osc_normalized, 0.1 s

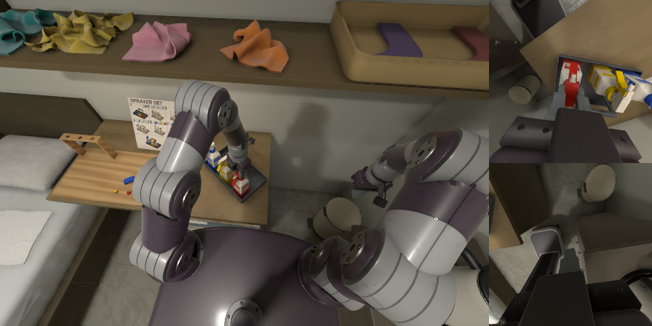R 334 -362 292, 1 0 -100, 1 -100 0, 0. L 419 76 213, -1 0 -100, 65 76 -1, 22. Base. Camera 13 7 916, 55 6 -84, 11 -99 0

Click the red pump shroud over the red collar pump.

[0.000, 0.000, 0.000, 0.000, 0.000, 0.000, 1.00, 0.000, 0.000, -0.012, -0.001, 0.006, 0.001, 0.11, 0.000, 0.000, 0.000]
